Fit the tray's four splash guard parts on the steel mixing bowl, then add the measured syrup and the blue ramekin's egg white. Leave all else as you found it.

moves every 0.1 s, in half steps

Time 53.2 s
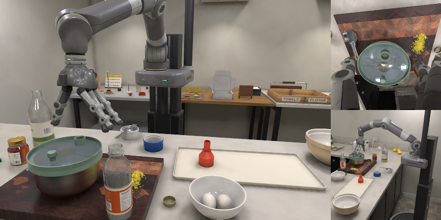C516 R436555417497600495596501471152t500408676i530621660m500590678r470625657e488456500

Rt500501499i500504496m500498500
R507494503497506496500t500511500m500489500
R518490507491516494500t500512500m500488500
R533494512484530489500t500510499m500489500e529464525
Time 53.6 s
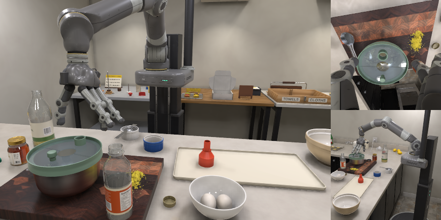C516 R438554417499600491594498465141t500416677i530620661m500580679r470625657e489454502

R547506519477544484500t500508499i500504496m500489500
R555512520475550478500t500507499m500489499
R555512522475550474500t500506500m500489500
R555512522476550470500t500507500m500489500
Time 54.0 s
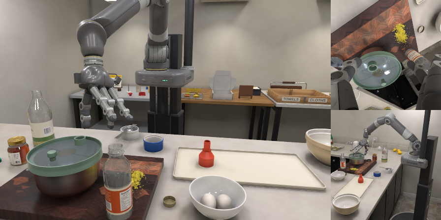C516 R449556421508596472574475437119t500425676i530620661m500567678r470625657e496443510

R558514523477550468500t500508500m500488500e505460538
R557514521479548465500t500508500m500488500e498466533
R557514521480546461500t500508500m500488500e488470531
R555512520480544459500t500509500m500488500e482476524
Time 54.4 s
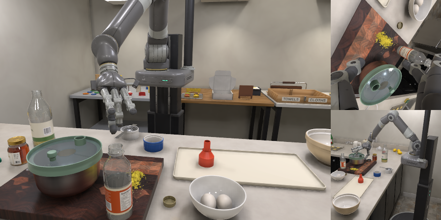C516 R464560426519584450530446421093t500434676i530619662m500551678r470625657e495435518

R555514520481542457500t500509500m500488500e485484517
R557516521483540454500t500510500m500488500e489494506
R559516521484538452500t500510500m500495500
R564518524486536450500t500510500m500495500
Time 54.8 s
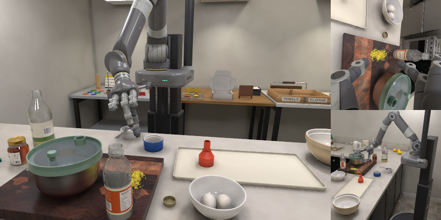C516 R477563431528568433484434426071t500445676i530619662m500540678r470625657e493433520

R567522528488534447500t500510500
R573528530487532445500t500511500
R580532535487528445500t500512500
R583536539489524445500t500502499i500505496m500495499r500499501
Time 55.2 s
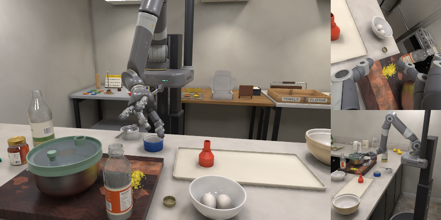C516 R494569438535549420443444441057t500457676i530619662m500537678r470625657e494439513

R586538542492520447500t500502500i500505495m500499500r500499500
R586540544492516451500t500503499m500497499
R587542546493512453500t500508498i500501499m500492498r500496503
R589544546493510454500t500501500i500504496m500501500r500501499
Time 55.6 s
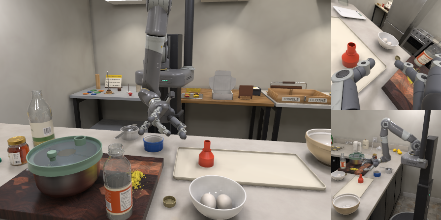C516 R513577448539531413419467452047t500461675i530619662m500531677r470622658e496455501

R587544546493508456500t500501500m500504501r500501500
R587542546493506456500i500505496r500502499
R584542545494504458500r500501500
R568540535495502464500
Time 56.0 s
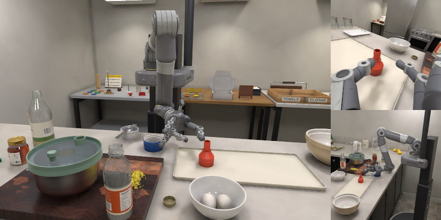C516 R530586458541516410410492458052t500461675i530622660m500536678r470625657e502478491

R545534524497500472500i500504496
R525520511499500484500
R509508504i500503497
Ri500504496r500502498
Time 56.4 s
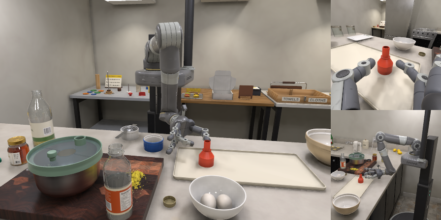C516 R535590460541511410409500459052t500461675i530622660m500536678r470623659e505489489

hold
hold
Ri500503497
hold
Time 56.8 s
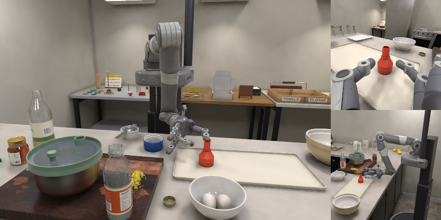C516 R535590460542511410409500458052t500461675i530621660m500536678r470623659e505489489

hold
R506504487
R513508473i500503497
R514512469498500500500
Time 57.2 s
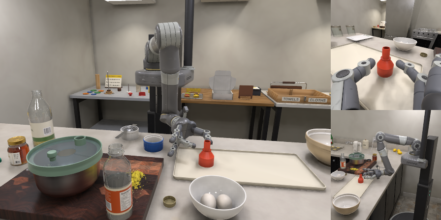C516 R537591456542511410409500458052t500461675i530620661m500536678r470623659e505489489

R514512469
R513508471500498500500i500503497
R511506475
R510504480i500503497
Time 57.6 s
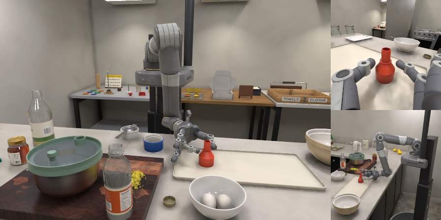C516 R540593450542510410409500457053t500461675i530618662m500536678r470623659e504490489

R509504482i500506495
R506502489
R501500496i500505496
Ri500503497
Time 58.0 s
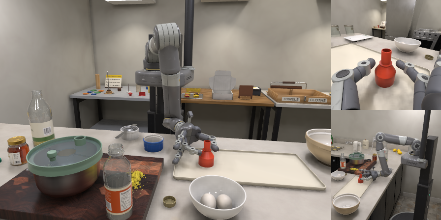C516 R541593448542510410409500458053t500461675i530623658m500536678r470623659e503490489

hold
hold
Rt500505500m500494500r500502498
Rt500511500m500488500
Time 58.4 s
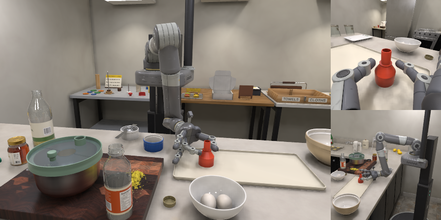C516 R541593448542510410409500458048t500463676i530625657m500533678r470622659e503490489

Rt500511500m500488500
Rt500511500m500488500
Rt500511500m500495500
Rt500501500m500498499
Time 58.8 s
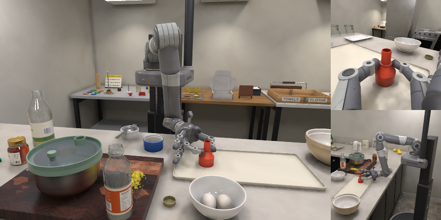C516 R541593448542510410409500457029t500473676i530625657m500525679r470622660e503490489

Rt500503498i500497503m500490496r500501499
Rt500506497i500493506m500482493r500497503
Rt500510496i500493506m500481493r500493506
Rt500512496i500492506m500483494r500491507
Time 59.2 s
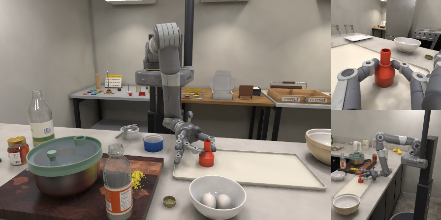C516 R541593448542510410409500457027t500472676i530618662m500522677r470617664e503490489

R500492500i500492506m500484495r500492506
R500470500i500492506r500494505
R499446494501502494500t500511497i500492505m500485495r500495503
R500428478508504478500t500507498i500492505m500490497
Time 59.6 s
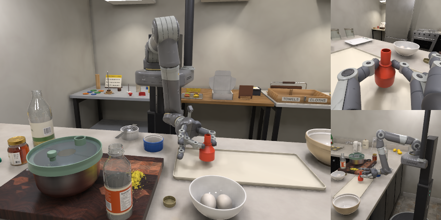C516 R541587447542510410409502458027t500472675i530610669m500522677r470610669e502484490

R500424457515508460500t500504499i500492505m500493498
R500436439520510445500t500505499i500492504m500492498r500503498
R499448431522512435500t500507498i500494503m500489497
R489454433523512430500t500508498i500496502m500488496
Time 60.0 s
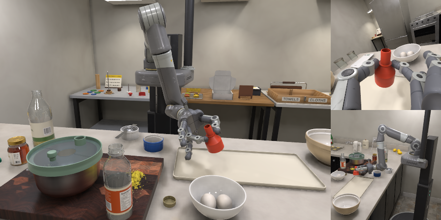C516 R540571433537507407418549470028t500472676i530600674m500523678r470604673e489473492

R476458440523510430500t500509497i500495502m500486495
R458464451521510431500t500511497m500484495
R437468461521510429500m500483494
R420474475519508429500
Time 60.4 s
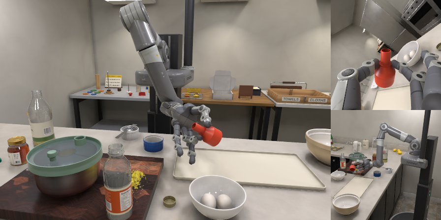C516 R529564423532503405455588487027t500472676i530595676m500522678r470604673e471471495

R404476486517508431500
R397480494516506436500
R395482496514506438500
R394484499514506438500
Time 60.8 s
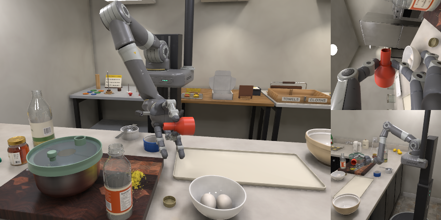C516 R507559421528500404502600501027t500472676i530595676m500522678r470604673e451470502

R394486499512504436500
R394486499512504436500e418506551
R393486497512504436500
R393482497510504437500
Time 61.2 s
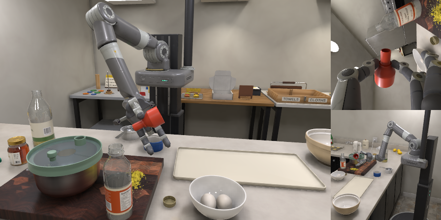C516 R486556421525497403544590509027t500472676i530595676m500522678r470605673e433470513

R396482498510504437500
R396484498510504437500
R393486497508504437500
R393486497508502437500
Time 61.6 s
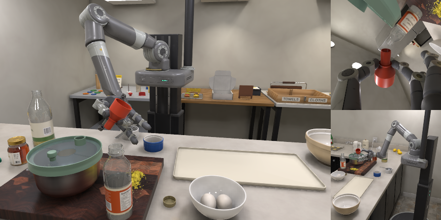C516 R462553420519494402581558512027t500472676i530595676m500522678r470605672e421469524

R396484498508500437500
R396484498506502438500
R406488498505502442500
R433502499503500455500
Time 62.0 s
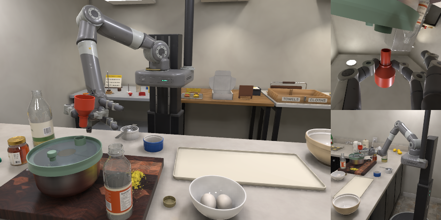C516 R438549419515490402599510514027t500472676i530595676m500522678r470605672e414470533

R461512500502500471500
R485508499501500485500
hold
Rt500509497i500499500m500487496r500503498
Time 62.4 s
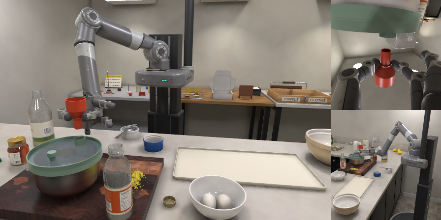C516 R435551419514490402599500514027t500472676i530595676m500522678r470605672e412472534

Rt500505498i500499501m500493498
Rt500505499i500501500
Ri500502499m500493498r500504497
R502514498i500502499
